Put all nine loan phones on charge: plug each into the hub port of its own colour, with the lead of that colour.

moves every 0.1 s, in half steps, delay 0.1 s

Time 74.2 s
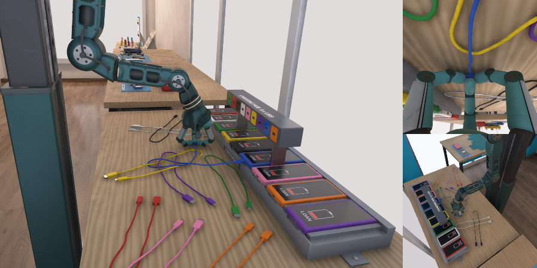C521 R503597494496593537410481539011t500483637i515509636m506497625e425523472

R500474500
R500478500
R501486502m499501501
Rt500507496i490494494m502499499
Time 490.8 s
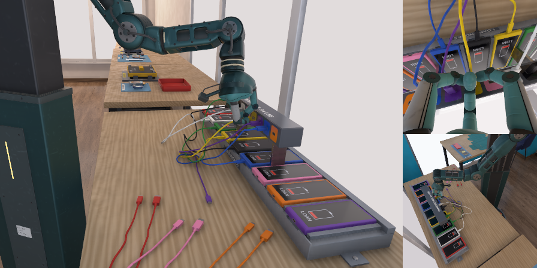C521 R540563455539589524536461585017t500491635i516509641m520488617e460508470

hold
hold
R514492504506500498500
R514492504510500499500
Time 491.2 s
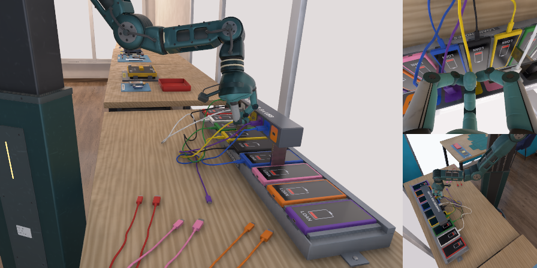C521 R540563455539589525536461584017t500491635i516509641m520488617e460508470

R516494503515498499500
R516494503514498497500
R516494503512498498500
R514494504512498498500
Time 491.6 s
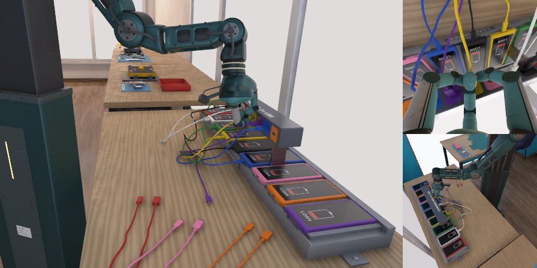C521 R540564455538586533536453581017t500491635i516510641m520488617e462506467

R514494504510498499500
R514494504508500499500
hold
hold
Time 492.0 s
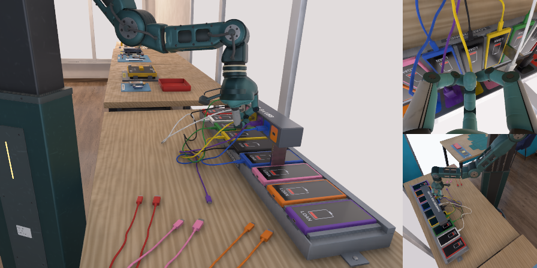C521 R541564456537585538536449578017t500491635i516509641m520488617e463505466

R516492503501498496500
R518492502501496496500
R520490504500496494500
R520490504498496494500
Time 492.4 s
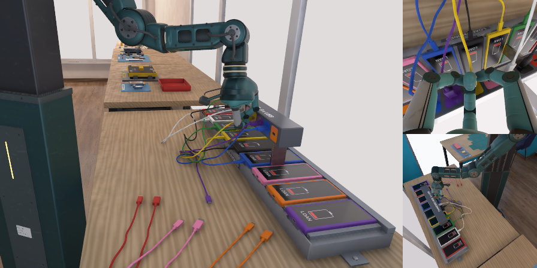C521 R541564455537585539534449579017t500491635i516509641m520488617e463505466

R523490505498496494500
R523488505
R523488505500498494500
hold
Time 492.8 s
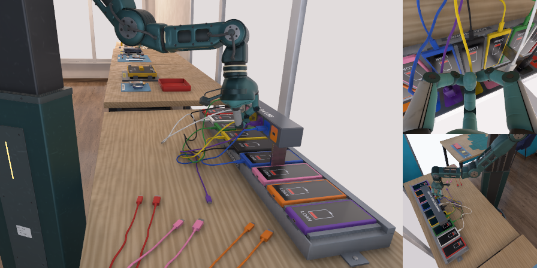C521 R541564455537585539532449580018t500491635i516509641m520488617e463505466

hold
R523488505500498500500
R523488505499498504500
R523488505499498504500
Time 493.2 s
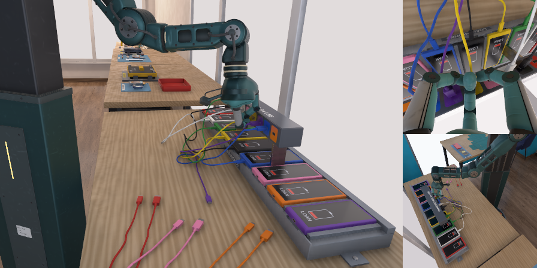C521 R541564455535585539533450580018t500491635i516509641m520488617e464504466

R523490505499496504500
R523490507499496504500
R523488507499498504500
R523490507501498502500
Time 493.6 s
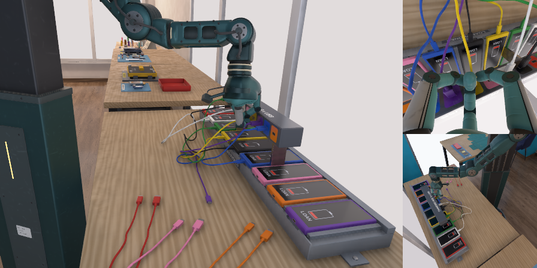C521 R541563456529587539535452580018t500491635i516509641m520488617e468500465

hold
hold
R523488507
hold
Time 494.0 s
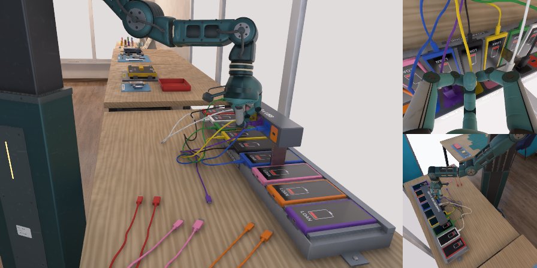C521 R541563456528587540536452580018t500491635i516509641m520488617e468500465

R523486507
hold
R523486507
hold
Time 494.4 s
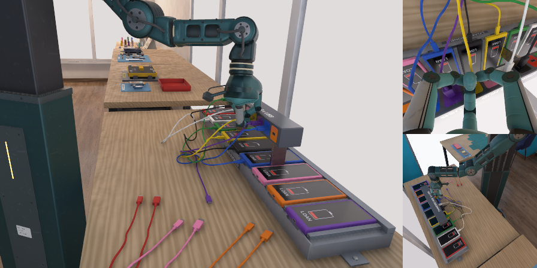C521 R541563456528587540536452580018t500491635i516509641m520488617e468500465

hold
R525488506
R528488507
R528488507
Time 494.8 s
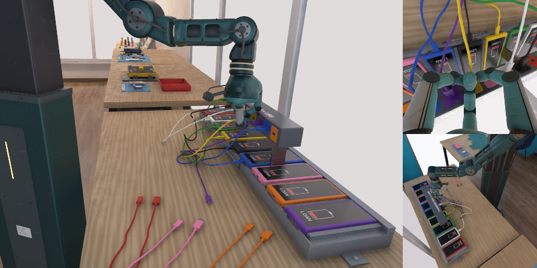C521 R541563456528587540536452580018t500491635i516509641m520488617e469499465

R530490508
hold
R532490508
hold
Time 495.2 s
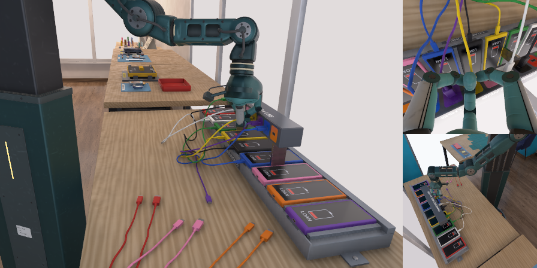C521 R541563456527588540536452580018t500491635i516509641m520488617e469499465

hold
R532490508496496495500
R532490508494496494500
R532490508494494494500
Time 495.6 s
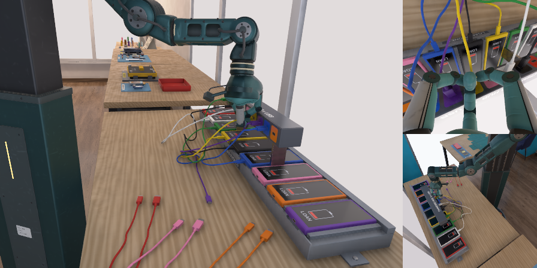C521 R541563455527588538535454581018t500491635i516509641m520488616e469499465

R532490508495494493500
R532490508495494493500
R532490508494494494500
hold
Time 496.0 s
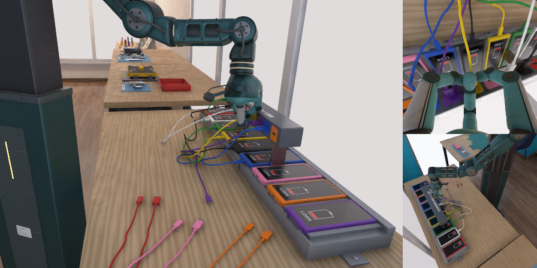C521 R541563455528589536532456584018t500491635i516509641m521488616e468500466

hold
R532488508499500490500
R530486508500502487500
R530484508501504485500
